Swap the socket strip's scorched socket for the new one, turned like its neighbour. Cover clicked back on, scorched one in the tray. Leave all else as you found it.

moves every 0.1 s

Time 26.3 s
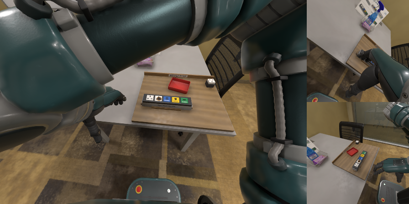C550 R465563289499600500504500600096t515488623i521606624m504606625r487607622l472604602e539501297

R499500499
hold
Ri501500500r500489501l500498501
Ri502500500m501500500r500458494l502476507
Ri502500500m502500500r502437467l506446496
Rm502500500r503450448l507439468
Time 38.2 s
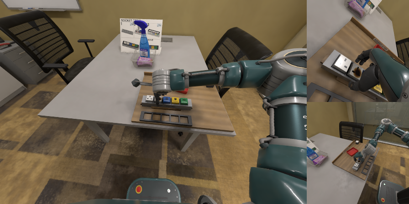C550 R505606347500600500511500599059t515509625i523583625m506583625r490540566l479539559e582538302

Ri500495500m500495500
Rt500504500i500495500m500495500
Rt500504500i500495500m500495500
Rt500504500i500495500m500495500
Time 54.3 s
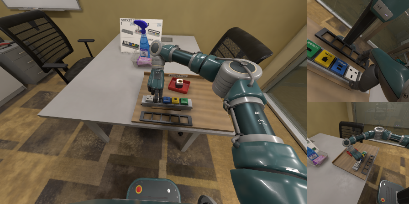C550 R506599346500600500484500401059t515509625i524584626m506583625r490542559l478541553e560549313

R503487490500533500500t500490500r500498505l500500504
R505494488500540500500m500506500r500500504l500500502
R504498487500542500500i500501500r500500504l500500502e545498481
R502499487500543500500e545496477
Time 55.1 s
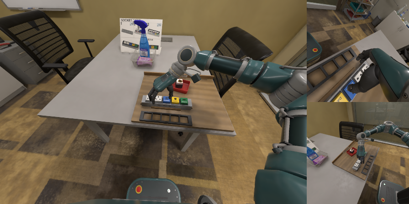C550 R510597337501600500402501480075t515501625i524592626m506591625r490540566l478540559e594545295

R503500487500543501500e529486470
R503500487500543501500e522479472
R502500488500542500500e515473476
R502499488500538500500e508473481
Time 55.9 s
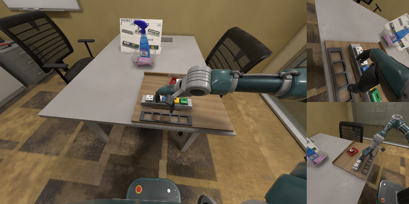C550 R513597327500600499441500581075t515501625i524592626m506591625r490540566l479539559e605534281

R504500489501541499500
R503501489500542499500
R502506489500542499500
R502513490500536499500
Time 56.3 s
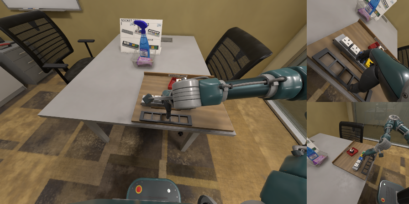C550 R514599323499600500497500600075t515501625i524592626m506591625r490540566l479539559e598533288

R501522493500522499500e481504520
R501523497499510499500
R500514498
hold
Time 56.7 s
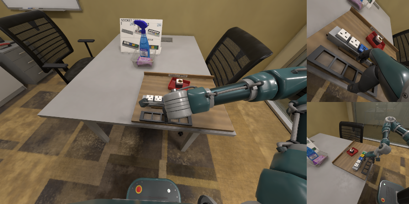C550 R515606322500600500512500599075t515501625i524592626m506591625r490540566l479539559e592535294

hold
hold
R499512499
R499522499
R499523499
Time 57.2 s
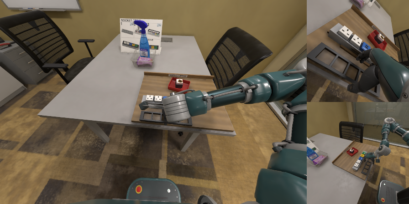C550 R515611321500600500511500599075t515501625i524592626m506591625r490540566l479539559e592539296

R499517500
R499510499501501500500
hold
hold
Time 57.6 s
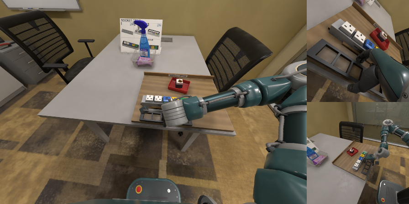C550 R514615322500600501512499599075t515501625i524592626m506591625r490540566l479539559e591542297

hold
Rt500504500i500497500m500495500
hold
Rt500504500
Rt500504500i500497500m500495500
Rt500504500m500495500
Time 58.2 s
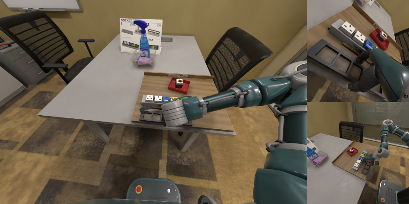C550 R514615322500600501512499599067t515507625i524588626m506589625r490540566l479539559e591542297

Rt500504500i500497500m500495500
Rt500504500i500497500m500495500
Rt500504500i500497500m500495500
Rt500504500i500497500m500495500
Rt500504500i500496500m500495500
Ri500496500m500495500
Rt500499500i500501500m500495500
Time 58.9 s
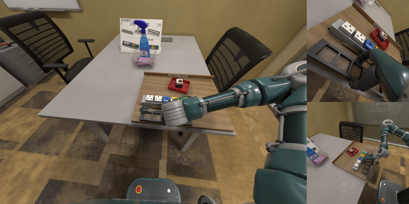C550 R514615322500600501512499599057t515512625i524583626m506583625r490540566l479539559e591542297

Rm500500501
Rt500505500i500499500m500498500r500500499
Rt500510499i500496499m500496499r500500497l500500498
Rt500512499i500495500m500494499
R499495499r500500497l501500497
R499486498t500511499i499493500m500492499r500500497e502488496
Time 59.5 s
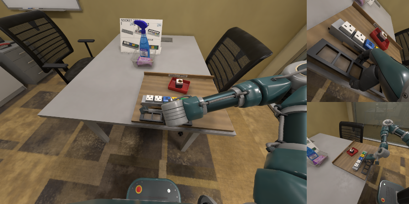C550 R514615321500600500512500599054t515514624i524583626m506583625r490540563l479539557e591542297

R499473500r500500497l501501498
R499461503r500500497l500500498
R501463514r500500497l500500498
R503475530
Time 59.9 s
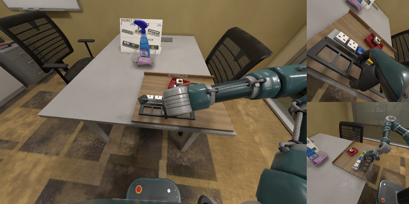C550 R515601324500600501512499599053t515514625i523582626m506582625r490540560l479539554e593534293

R504488541499499500500i500495499m500494499r500501498l500501498e503496496
R504496545
R503501538
R502506526501500500500t501512499r499501498l500501499
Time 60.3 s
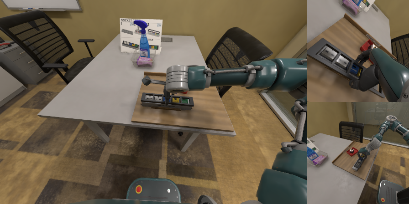C550 R517599342500600499511501599053t515514625i524582625m506582625r491541558l479540553e593534293

R501506515
hold
Rr500502499l500501499
hold
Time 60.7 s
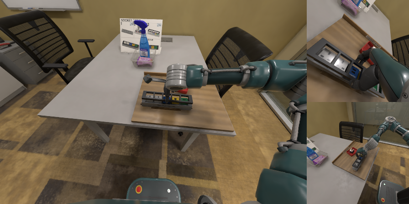C550 R517601346500600500511500599053t515514625i524582625m506582625r490541556l478541552e592535294

hold
R499501500500500499500
R499503500500500498500
R499506499500500498500
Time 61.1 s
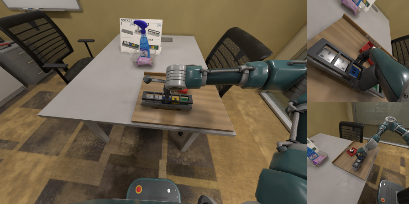C550 R517601346501600500511500599053t515514625i524582625m506582625r490543556l478542551e592535295

R499508499e498501502
R499507499
R499505500
R499506499
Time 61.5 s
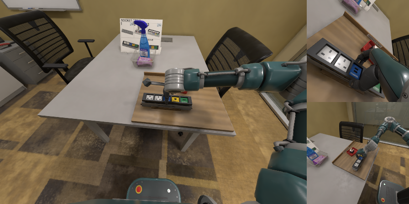C550 R517605346502600500511500599053t515514625i524582625m506582625r490543556l478542551e591536295

R499506499
hold
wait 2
R500500499t501522496i499490499m500489498r500500501l501499501
R500501499t503535491i499483498m499483496
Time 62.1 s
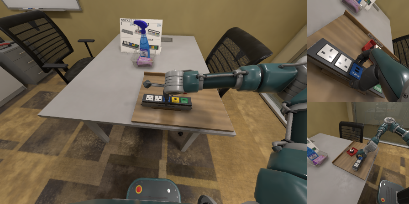C550 R517606346502600500511500599053t515514625i524582625m506582625r490543556l478542551e591537296

Rt503540488i499480497m499480495
R499502499t503541487i498479497m499478494
R499506500r500500499l500501499
R499510500
R499513499i499479497
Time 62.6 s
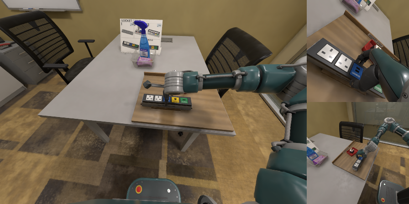C550 R517607347502600501511499599051t515515624i523581625m506581625r490543556l478542551e591538297

R500516499
R500517499
hold
hold
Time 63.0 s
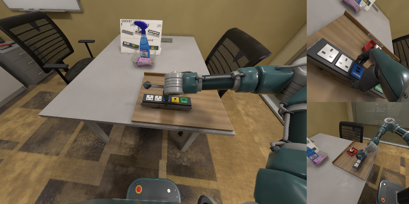C550 R517608347502600501511499599051t514514624i523580625m505580624r490543556l478542551e591539298

R500510499
R500505499
R500500499
R500496498
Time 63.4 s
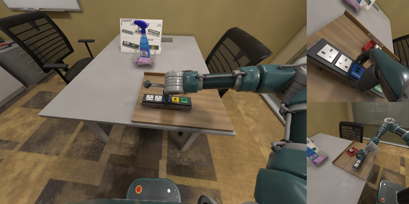C550 R517607346502600500511500599051t515514624i524580625m506580625r490543556l478542551e591538296

Re499495499
hold
R499497499
R499497499
Rt502532493i499485498m500485497
R499499499t500511499i500495500m500495499
R499500499t500499500i500501500m500501500
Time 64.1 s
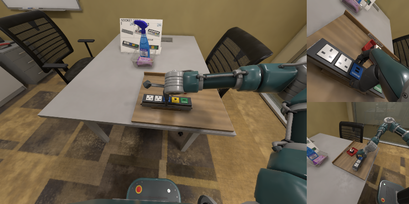C550 R517607346502600500511500599052t515513624i524581625m506581625r490543556l478542551e591537296

Rt500499500i500501500
Rt500499500i500502500m500502500
Rt500498500i500502500m500502500
R499498499t500494499i500505500m500505500r500499502l500499501
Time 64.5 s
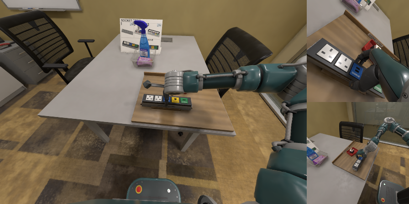C550 R517607346502600500511500599058t515511624i524584625m506584625r490543556l478542551e591537296

R499488499500500501500t500489499i500510500m500510500r500497503l500500503
R500475499500500502500t500487500i500514500m500515500r500498506l500499504
R500463496t500486500i500513500m500517500r500499504l501497504
R499456492t500487499i500509500m500513500r500500503l501498505e504479489
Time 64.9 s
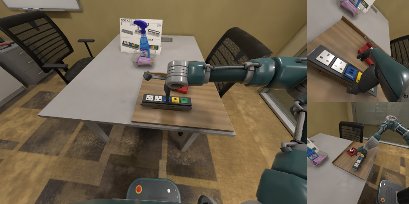C550 R517595345500600500511500599092t515494624i524601626m506602625r490540561l479540556e593533293

R497454487t500491499i500507499r500500502e503476488
R497456484r500500502e503479488
R497465485500500500500r500500502l500500502e503484490
R498475488r500500502
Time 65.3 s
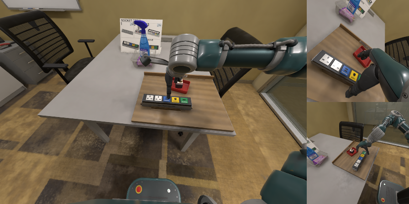C550 R517579340500600500511500599096t515488623i524605624m506606625r490540564l479539559e593524289

R498486493r500500502
hold
hold
hold
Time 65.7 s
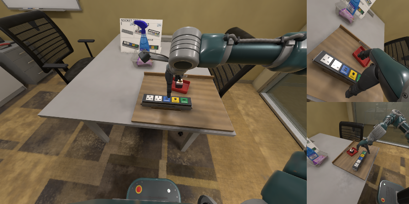C550 R517576338500600500512500599096t515488623i524606624m506606625r490540566l479539560e593523288

hold
hold
hold
hold
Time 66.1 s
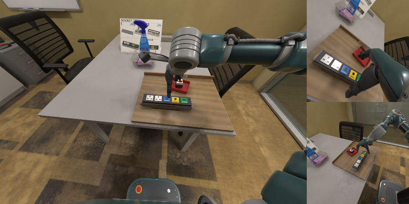C550 R517576338500600500512500599096t515488623i524606624m506606625r490540566l479539560e593523288

hold
hold
hold
hold
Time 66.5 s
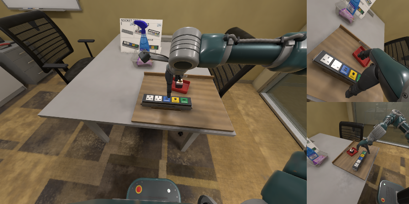C550 R517576338500600500512500599096t515488623i524606624m506606625r490540566l479539560e593523288

done
